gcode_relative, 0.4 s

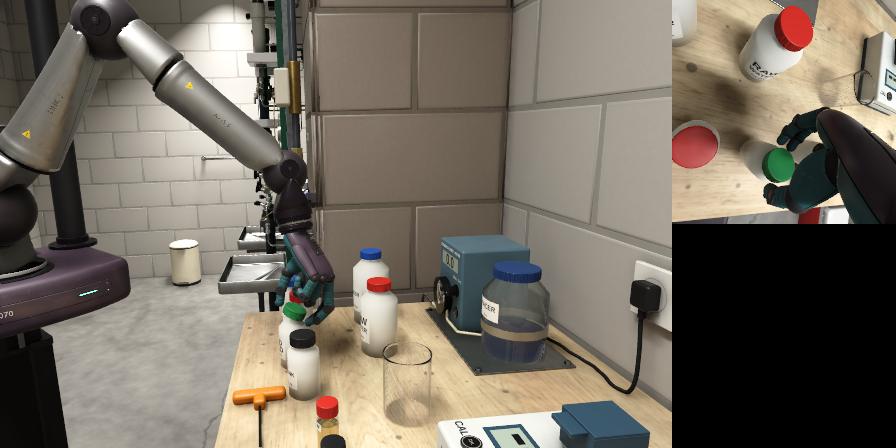R 421 322 106, -33 -28 -90, 87 29 -41, 49, tips 15 15 125, 24 79 125, 6 79 125, -10 40 66, -21 39 60. Camera 956 -213 406, -62 76 -20, 77 63 -2

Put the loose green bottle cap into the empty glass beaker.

G91 G1 X0.0 Y0.0 Z0.0 A0.0 B0.0 C0.0 S32.2
M100 (thumb) 0.5 8.7 -0.9
M100 (index) 0.1 -6.9 -0.6
M100 (middle) 0.0 -6.8 -0.4
M100 (little) -0.1 0.0 -1.1
